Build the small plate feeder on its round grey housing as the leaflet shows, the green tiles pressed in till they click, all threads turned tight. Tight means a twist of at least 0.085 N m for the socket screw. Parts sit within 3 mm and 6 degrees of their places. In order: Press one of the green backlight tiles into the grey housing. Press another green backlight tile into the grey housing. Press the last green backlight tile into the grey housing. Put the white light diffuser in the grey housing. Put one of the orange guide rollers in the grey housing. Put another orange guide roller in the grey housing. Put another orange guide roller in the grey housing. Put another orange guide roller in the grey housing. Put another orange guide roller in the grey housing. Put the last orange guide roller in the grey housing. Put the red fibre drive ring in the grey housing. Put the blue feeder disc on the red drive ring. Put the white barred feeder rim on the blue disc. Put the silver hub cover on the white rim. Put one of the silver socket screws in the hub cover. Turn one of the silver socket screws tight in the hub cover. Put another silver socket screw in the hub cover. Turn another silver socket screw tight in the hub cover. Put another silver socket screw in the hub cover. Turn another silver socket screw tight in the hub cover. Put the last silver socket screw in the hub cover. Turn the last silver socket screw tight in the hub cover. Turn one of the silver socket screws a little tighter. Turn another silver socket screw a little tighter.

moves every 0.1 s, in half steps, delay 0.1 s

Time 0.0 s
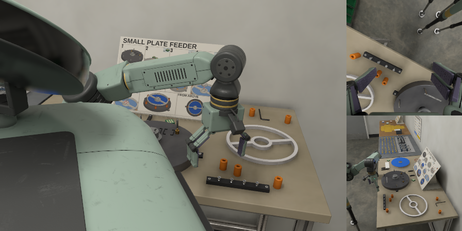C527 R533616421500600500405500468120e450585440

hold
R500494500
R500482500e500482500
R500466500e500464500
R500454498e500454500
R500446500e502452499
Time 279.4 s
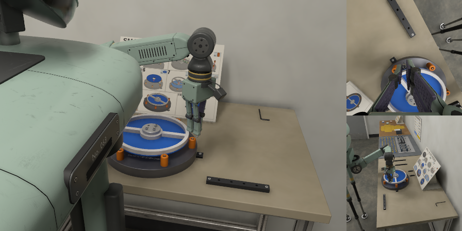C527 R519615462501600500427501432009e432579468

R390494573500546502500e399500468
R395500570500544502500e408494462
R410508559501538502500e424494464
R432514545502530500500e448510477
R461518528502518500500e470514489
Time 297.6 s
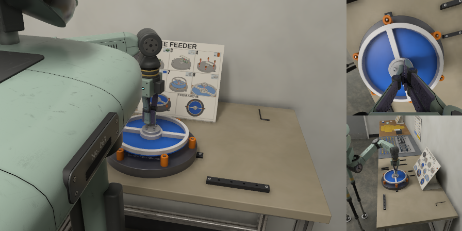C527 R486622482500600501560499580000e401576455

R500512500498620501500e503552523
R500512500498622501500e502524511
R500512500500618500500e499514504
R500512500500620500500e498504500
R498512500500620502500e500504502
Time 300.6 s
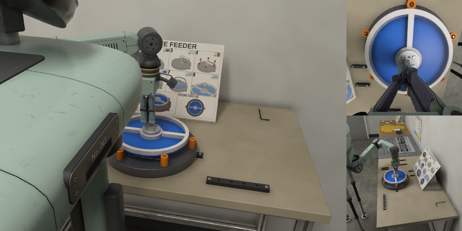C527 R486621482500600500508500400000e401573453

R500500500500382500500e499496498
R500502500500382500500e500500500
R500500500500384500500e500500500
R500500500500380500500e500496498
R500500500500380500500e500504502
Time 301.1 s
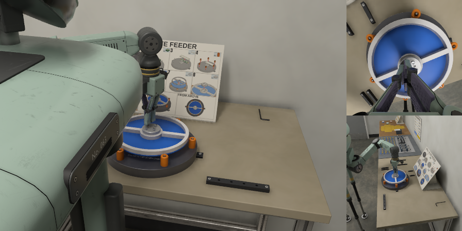C527 R486621482500600500593500463000e401573453

R500500500500380500500e500496498
R500500500500382500500e500500500
R500500500500380500500e500498498
R500502500500382500500e500500500
R500500500500380500500e500498500
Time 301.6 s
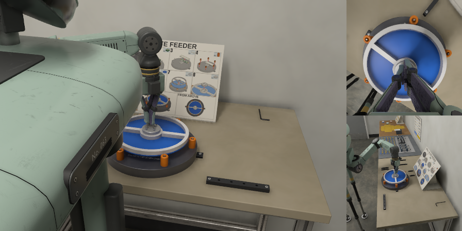C527 R486622482500600500573500568000e401573453

R500500500500382500500
R500500500500390500500e501488494
R500500500500428500500e501508504
hold
hold
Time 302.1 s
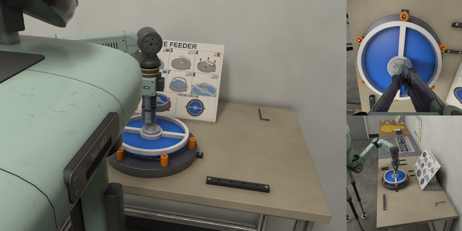C527 R486622482500600500506500600000e401571452

hold
R500508500500500500500
R500518500500508500500
R500514500500550500500
R500512500500594502500
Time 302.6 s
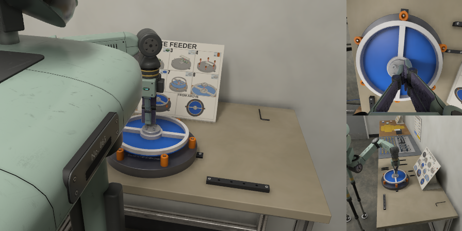C527 R486622482500600500513500599000e401572453

R500512500500616502500e500556525
R500512500500620500500
R500512500498620500500e500528510
R500512500498620500500e499512504
R500512500500618500500e499498498
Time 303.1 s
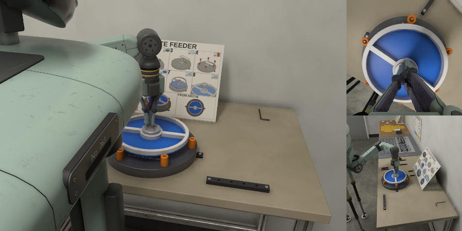C527 R486623482500600500593500536000e401582457

R500512500500622502500e500506502
R500512500500620502500e501504502
R500512500500620500500e501512504
R500512500498620500500e496504499
R500512500498618501500e500506502
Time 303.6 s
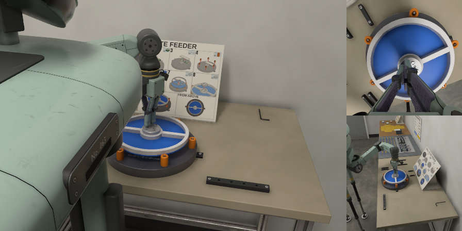C527 R486623482501600500565500424000e401582457

R500512500500622502500e498502500
R498512500500624500500e497514503
R498512500498620500500e496504499
R500512500498618501500e498498500
R500512500500618502500e500498500
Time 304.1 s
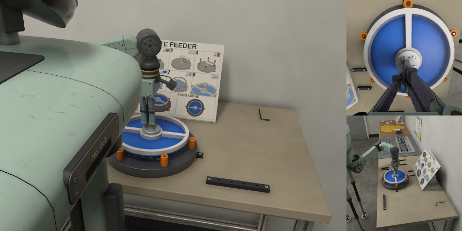C527 R486623482501600500470500405000e401582457

R500512500500620502500e500506502
R500512500500620500500e498504500
R500512500500620500500e498508501
R500512500500620502500e500504502
R500510500500614502500e503516507
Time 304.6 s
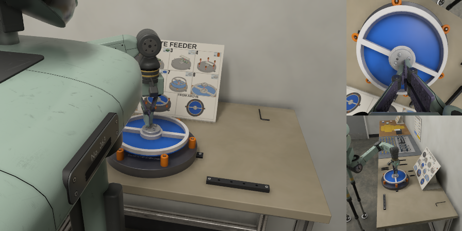C527 R486623481501600501401501485000e401582457

R500502500498572501500e503514507
R500494500498518500500
R500492500500456500500
R498494500500406500500
R500498500500384500500e497466485
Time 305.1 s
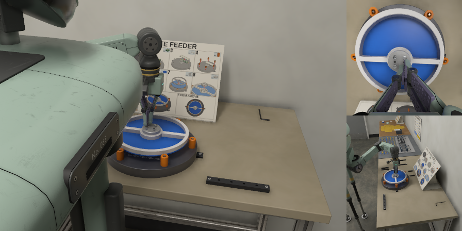C527 R486622481500600500400500502000e401582457

R500500502500382500500
R500500500500380500500
R500500500500382500500e498482489
R500500500500380500500e499492496
R500502500500380500500e498502500
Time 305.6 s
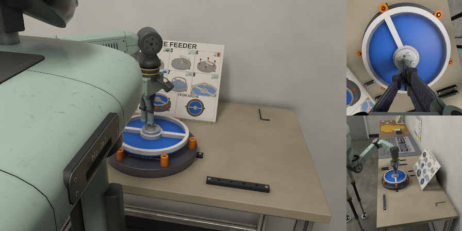C527 R486622481500600500454500411000e401573453

R500500500500382500500e499510504
R500500500500380500500e498502500
R500500500500380500500e500502502
R500500500500380500500e500500500
R500500500500380500500e500500500
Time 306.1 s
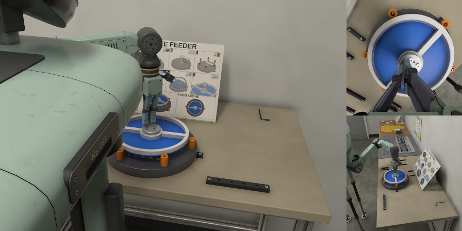C527 R486622482500600500568500427000e401573453

R500500500500380500500e500502500
R500500500500382500500e500496498
R500500500500380500500e500504502
R500500500500384500500e500496498
R500502500500380500500e502498500
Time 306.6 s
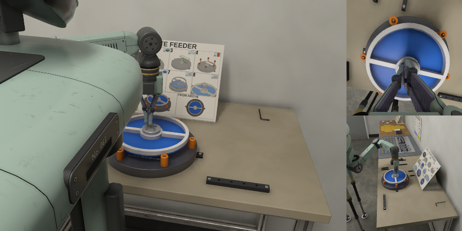C527 R486622482500600500595500530000e401573453

R500500500500382500500e500496498
R500500500500380500500e501502502
R500500500500380502500e502496499
R500500500500388500500
R500500500500432500500
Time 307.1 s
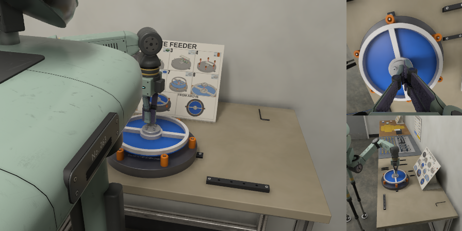C527 R486622482500600500527500596000e401572453

R500500500500474500500
R500500500
hold
R500502500
R500510500
R500518500500510500500
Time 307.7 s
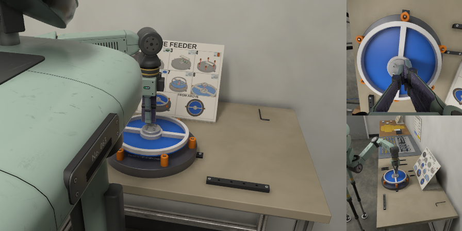C527 R486622482500600500506500600000e401569451

R500512500500550500500e496532516
R500512500500592500500e496550524
R500512500500614500500e498552524
R500512500500618502500e499550522
R500512500498618501500e503552523
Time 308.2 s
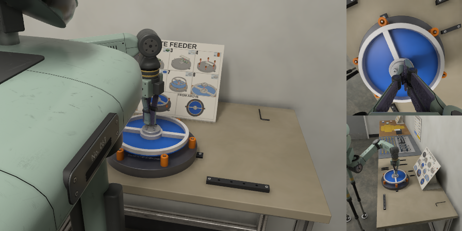C527 R486623482500600501568499573000e401579456

R500512500498616501500e500526510
R500512500500620500500e498510501
R500512500500618500500e497498497
R500512500498620501500e500506502
R498512500500618502500e498502500
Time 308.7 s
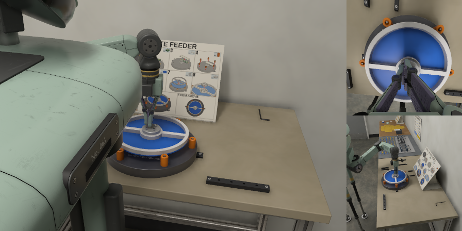C527 R486623482500600501599500483000e401581457

R498512500500620500500e498508501
R498512500500620500500e498502500
R498512500500618502500e500508502
R498512500500616502500e500502500
R498512500498618501500e501506502
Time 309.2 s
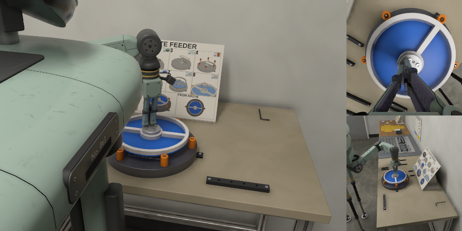C527 R486623481501600501530501405000e401582457

R498512500498618501500e500502500
R498512500500616502500e500506502
R498512500500618502500e498504501
R500512502500618502500e499510504
R500512502498618501500e500502500
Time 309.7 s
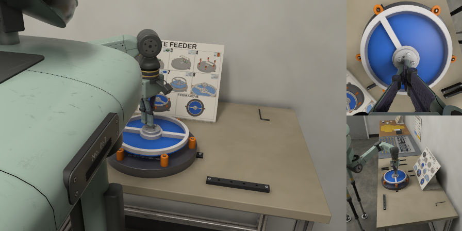C527 R486623481500600501421501438000e401582457

R500512502498616501500e500508502
R498512501500618500500e498502500
R498512501500622500500e498508501
R498512501501620502500e498500500
R498512501502618500500e499514504
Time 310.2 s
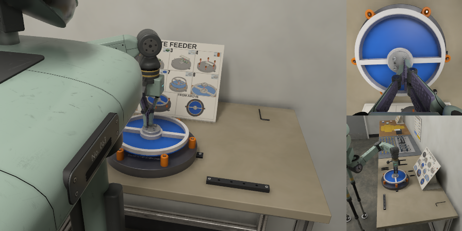C527 R486623481500600500409501541000e401582457

R498512501500612500500e502530511
R498512501500572502500
hold
hold
hold
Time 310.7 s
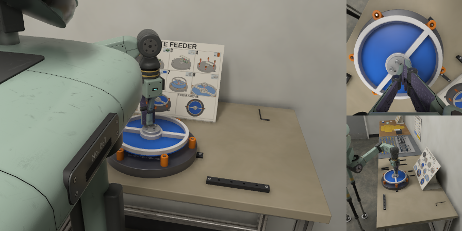C527 R486623481500600500452500588000e402586459

R498502501
R498494501500496502506
R499492504500472500500
R500492502500442500509
R499496504500416500500
R499498504500400500508
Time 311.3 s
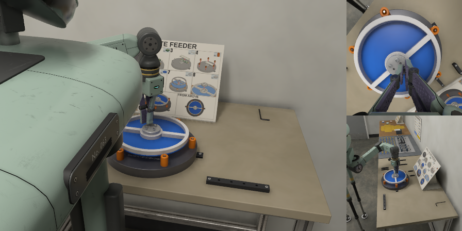C527 R486622482500600500428500570008e401581457

R499496504500390500500e497452479
R499496504500392500505
R499496504500408500500e498480489
R499498504500428498500e498504500
R500504502500458498500
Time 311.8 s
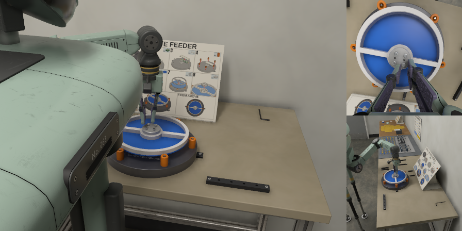C527 R485621483500600500401500490016e401573453

R500508500
R500510500
R500512500
R500510500
R500506500
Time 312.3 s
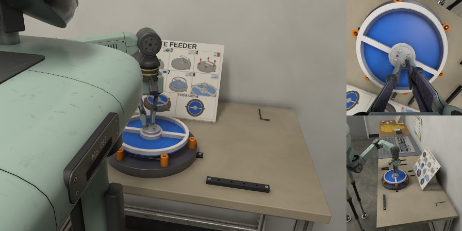C527 R485623483500600500404500472016e401574454

hold
R500502500500500500484
hold
hold
hold
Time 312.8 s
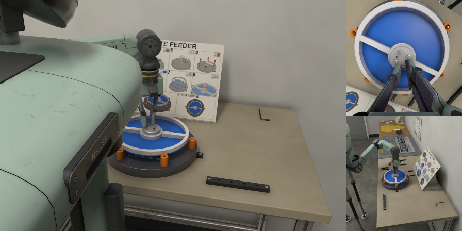C527 R485624483500600500404500472012e400575454

hold
hold
R500500500500508502500
R502500500500544502500
R504500501500584500500
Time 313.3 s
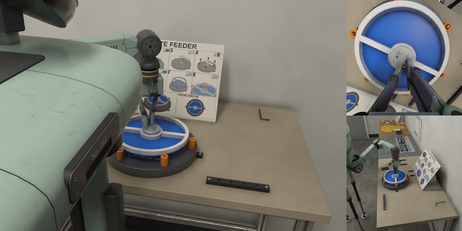C527 R485624483500600500403500474009e401575454

R504500499500604500500
R504500499500600500500
R502500499500564500500
hold
R500500500500504500500
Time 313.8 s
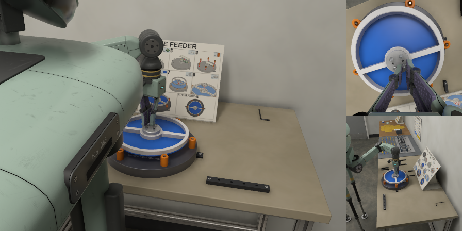C527 R487624483500600500413500549008e402584459

hold
hold
R500500500500500500510
R500500500500500500506
hold
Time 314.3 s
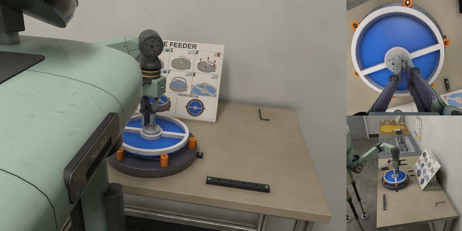C527 R487624483500600500413500550009e402584459

R500500500
hold
R500492500
R500484498500496500500
R499486496500474500500
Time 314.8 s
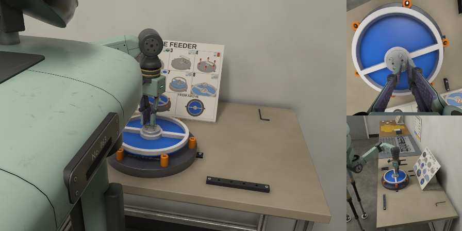C527 R487622483500600500413500550014e402584459

R497494495500448500500
R496500493500424500500
R496500489500408500500
R495498488500400500500e490454473
R495498488500398500500e492472482
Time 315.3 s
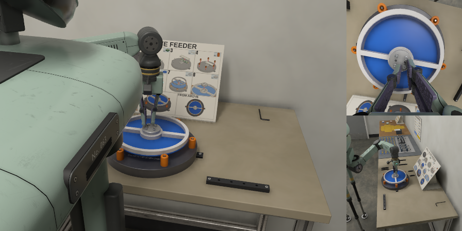C527 R486621481500600500401500489014e401577455

R495500488500398500500e491488488
R495500488500400498500e490492489
R495500488500398500500e491498494
R495498486500396500500e493498494
R496500489500396500500e494506499
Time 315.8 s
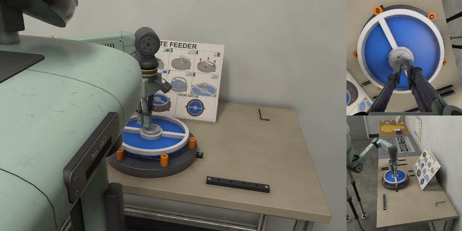C527 R484621477500600500452500412014e399572451

R496498489500400500500e493496494
R496500491500414500500e495500497
R496500493500436500500e494508501
R497504495500464500500
R500508500500488500500
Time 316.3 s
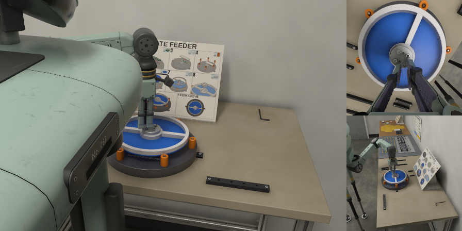C527 R483621475500600500527500404014e397573451

R500510500
R500512500
R500508500
R500506500
hold
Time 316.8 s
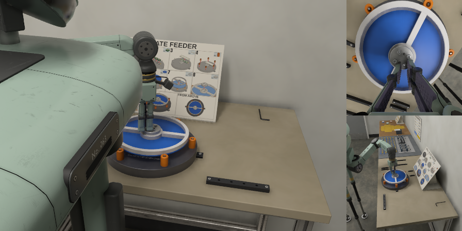C527 R483623475500600500528500404014e397574451

R500500500500500500486
hold
R500500500
hold
hold
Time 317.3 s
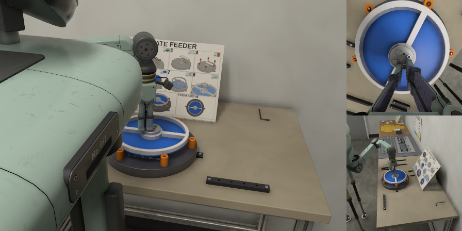C527 R483623475500600500528500404009e397574451

hold
R500500500500508500500
R500500502500546500500
R501500504498584500500
R503500505498602500500
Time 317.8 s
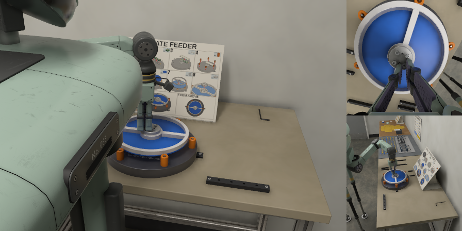C527 R483623476500600500495500400009e397578453

R503500505500598500500e507530516
R501500502500560500500
R500500500500522500510
R500500500500504500505
hold
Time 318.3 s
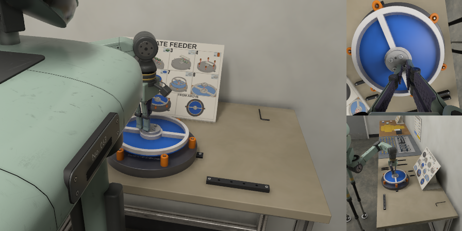C527 R484623476500600500450500413011e398582455

hold
R500500500500492500500
R499500498500456500500
R499500498500416500500
R499500496500398500500
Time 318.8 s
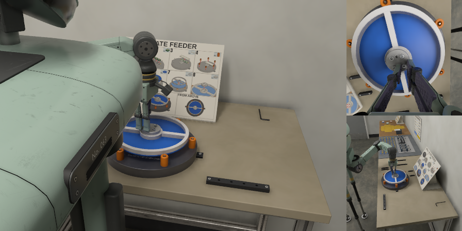C527 R483623476500600500471500404013e398581455

R499500494500402500487
R499500496500440500500
R499500498500476500500
hold
R500500500
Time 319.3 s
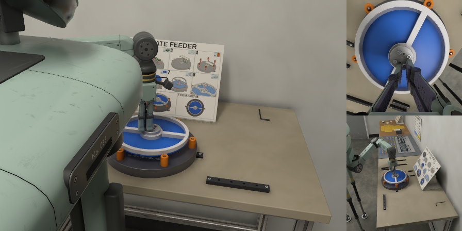C527 R483623475500600500529500404009e397572450

hold
R500500500500508500500
R500500502500546500500
R501500504500586500500
R501500504500606500500
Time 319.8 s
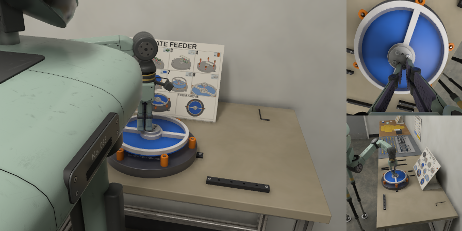C527 R483623475500600500506500400009e397574451

R503500505500598500500
R501500502500562500500
R500500500500524500500
R500500500
hold
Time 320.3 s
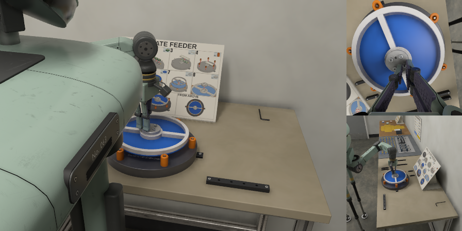C527 R483623476500600500450500413008e398583455

R500500500500500500510
R500500500500500500506
hold
hold
hold
